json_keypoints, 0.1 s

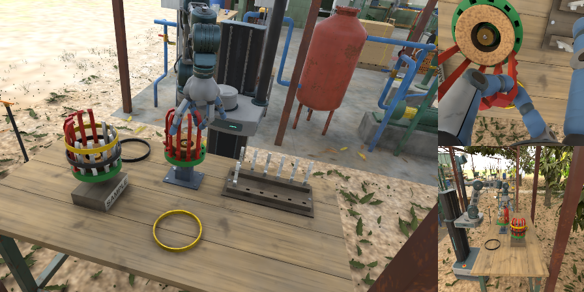R 496 52 282, 0 0 -100, 53 85 0, 2, tips 0 -8 156, 102 0 154, 0 13 157, -98 0 155. Base. Camera 1211 314 714, -80 -21 -56, -32 94 10
{"arm": {"points": [495.9, 51.7, 401.5, 490.5, 42.2, 281.5, 502.3, 61.2, 281.6], "thumb": [0.0, -8.4, 156.2], "index": [101.8, 0.0, 154.3], "middle": [0.0, 12.9, 156.8], "ring": [-97.7, 0.0, 155.4]}, "base": [0.0, 0.0, 0.000]}

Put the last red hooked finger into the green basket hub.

{"arm": {"points": [494.9, 51.5, 396.4, 490.1, 42.8, 276.4, 500.8, 60.1, 276.5], "thumb": [0.0, 3.4, 149.3], "index": [101.7, 0.0, 154.4], "middle": [0.0, -7.5, 144.0], "ring": [-97.3, 0.0, 155.5]}}
